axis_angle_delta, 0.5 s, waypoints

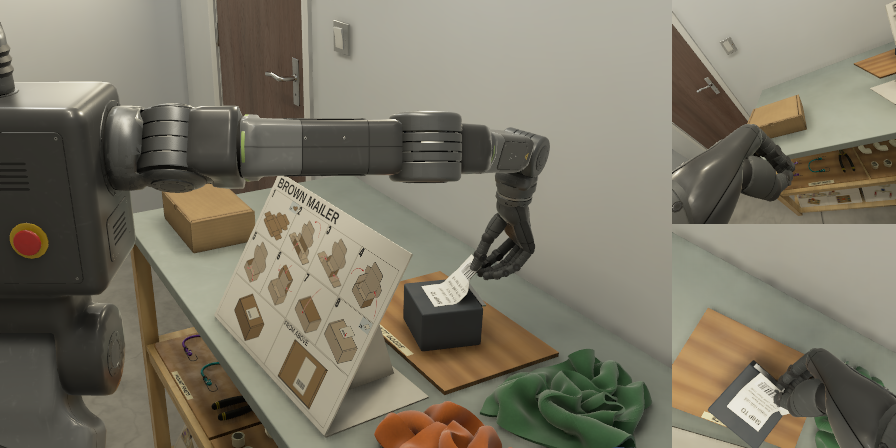R 277 -679 960, -13 63 -77, 30 -71 -63, 0, tips 15 41 125, 21 54 126, 4 51 126, -12 51 122, -27 53 109. L 534 104 971, -9 -28 -96, -71 69 -14, 0, tips 14 -40 123, 22 -48 125, 4 -49 125, -13 -51 122, -28 -53 109. Base. Camera -972 -466 1571, 92 3 -39, 3 -100 -1

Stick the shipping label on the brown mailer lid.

right position: -0.1 -0.1 3.8; rotation: 0.26 -0.92 -0.29 0.1; thumb: 0.1 0.8 -0.3; index: -0.1 -0.4 -0.3; middle: 0.0 -0.3 -0.2; ring: 0.0 -0.3 0.0; little: 0.0 -0.3 0.0
left position: 0.0 0.0 0.0; gripper: 0.0; thumb: 0.0 -0.3 -0.1; index: 0.0 -0.2 0.0; middle: 0.0 0.0 -0.1; ring: 0.0 0.0 0.0; little: 0.0 0.0 0.0
base: 0.0 0.0 0.0
